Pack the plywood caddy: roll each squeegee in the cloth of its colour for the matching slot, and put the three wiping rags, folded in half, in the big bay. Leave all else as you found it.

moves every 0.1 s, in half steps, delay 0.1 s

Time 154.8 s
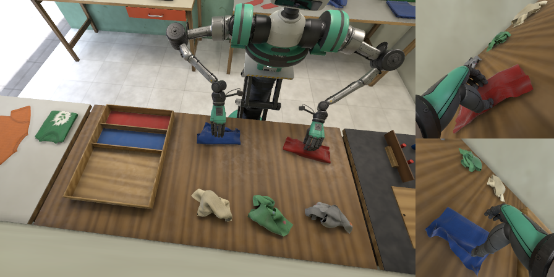C562 R512709381500600500501500400093t515493624i521601625m504600625r488601622l472600605e457640468 L633731367488592464528538588040t515481624i521426625m504425625r487425622l472422609e708646437

L502502507492500503500
L503504508489500503500i500505500m500505500r500505500l500505500
L503502508489500503500t500496500i500505500m500505500r500505500l500505500
L503502508487498504500t500496500i500505500m500505500r500505500l500505500
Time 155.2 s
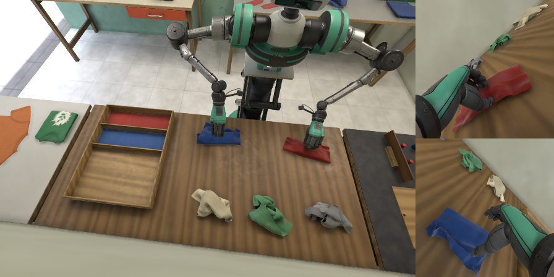C562 R512709381500600500501500400093t515493624i521601625m504600625r488601622l472600605e457640468 L633732368487590458527545585030t515476624i521431625m504431625r487431622l472428609e708647438

L503502508484498504500i500505500m500505500r500505500l500505500
L503502511483500506500t500496500i500505500m500505500r500505500l500505500
L503502511482500504500t500496500i500505500m500505500r500505500l500505500
L503502511480500506500t500496500i500505500m500505500r500505500l500505500
